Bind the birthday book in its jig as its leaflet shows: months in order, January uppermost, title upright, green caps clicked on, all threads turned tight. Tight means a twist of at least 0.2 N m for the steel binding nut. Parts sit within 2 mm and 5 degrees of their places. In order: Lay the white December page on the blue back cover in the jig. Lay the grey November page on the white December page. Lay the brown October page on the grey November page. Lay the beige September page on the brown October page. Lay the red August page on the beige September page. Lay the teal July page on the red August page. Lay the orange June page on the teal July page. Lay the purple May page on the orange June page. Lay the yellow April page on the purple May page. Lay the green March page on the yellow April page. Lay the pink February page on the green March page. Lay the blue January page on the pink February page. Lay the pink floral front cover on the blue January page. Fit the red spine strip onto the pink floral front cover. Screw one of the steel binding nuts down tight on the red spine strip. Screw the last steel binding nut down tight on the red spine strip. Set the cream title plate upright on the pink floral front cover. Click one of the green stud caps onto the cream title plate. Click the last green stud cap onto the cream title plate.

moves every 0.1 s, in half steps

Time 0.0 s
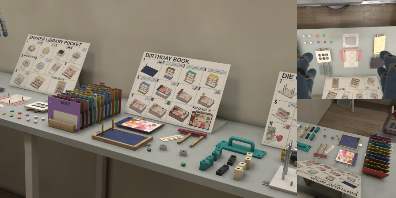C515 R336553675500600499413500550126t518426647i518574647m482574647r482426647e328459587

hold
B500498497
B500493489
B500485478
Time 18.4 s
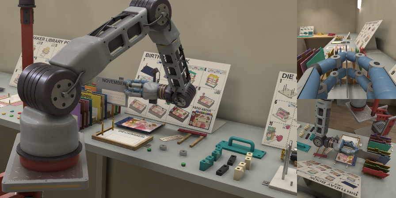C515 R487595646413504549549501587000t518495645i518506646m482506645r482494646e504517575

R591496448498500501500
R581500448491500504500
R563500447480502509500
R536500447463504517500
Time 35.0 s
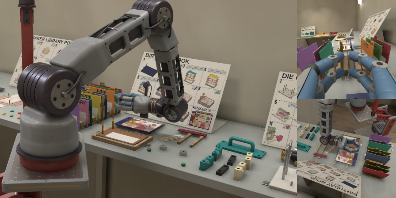C515 R477607637413505549549508587007t518489647i518512647m482511646r482488646e504520576

R471514517514498493500
hold
hold
hold
hold
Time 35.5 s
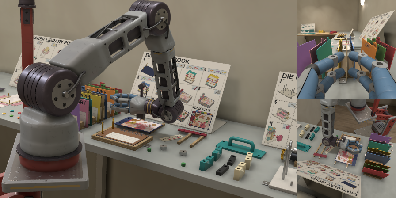C515 R473609639413505549549501587007t518489647i518512647m482511646r482488646e502521579

R466506521
R432512539
R435510536498500501500
R463504520
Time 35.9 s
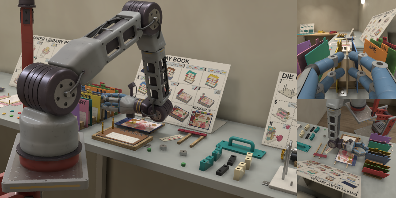C515 R463611645413504548548501587007t518489647i518512647m482511646r482488646e496522584

R484502508
hold
hold
hold
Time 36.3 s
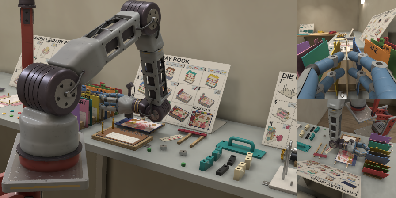C515 R461611646413504549549501587006t518489647i518511647m482511646r482488646e495522585

Rt500504500i500497500m500497500r500503500
Rt500505500i500495500m500496500r500504500
Rt500505500i500495500m500495500r500504500
Rt500502500i500495500m500495500r500504500
Rt500500499i500500499m500500499r500505500
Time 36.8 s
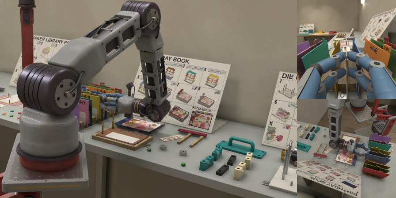C515 R461611646413504549549501587000t518492647i518508648m482508647r482491647e495522585

Rt500513493i500482490m500483491r500517491
Rt500525485i500467478m500468479r500532479
Rt500532478i500457466m500458467r500541467
R500496500t500530480r500539469
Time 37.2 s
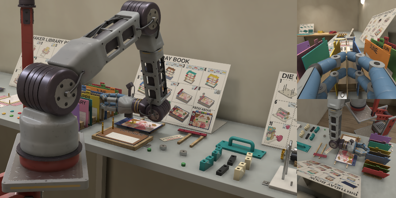C515 R461611646413504549549501587000t518495646i518507646m482506646r482494646e495522585

R502490499i500458467m500459468
R508474494
R519454489m500460469
R537442480
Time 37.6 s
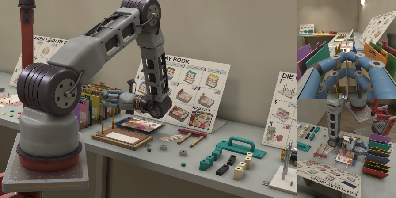C515 R463606644413505549549501587000t518495646i518506646m482506645r482494645e495517582

R559442470
R576452459
R585466455
R590482451
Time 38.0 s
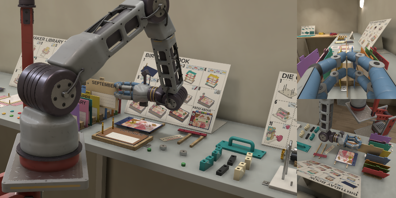C515 R478596636413505549549501587000t518495646i518506646m482506645r482494645e501511572

R593494449
R588498448497500502500
R576500451489500505500
R556500455475502512500
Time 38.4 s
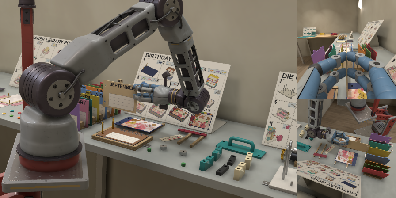C515 R496595626413505549549505587000t518495646i518506646m482506645r482494645e511513563

R532500459457504522500
R516502463445504525500
R511508463439506527500
R509512463439506527500
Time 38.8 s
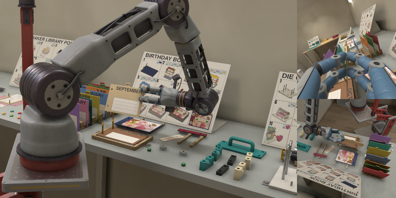C515 R501596617413508549548545576000t518495646i518506646m482506645r482494645e514511557

R509516463439506527500
R509522463439506527500
R509526463439506527500
R509532463440506529500
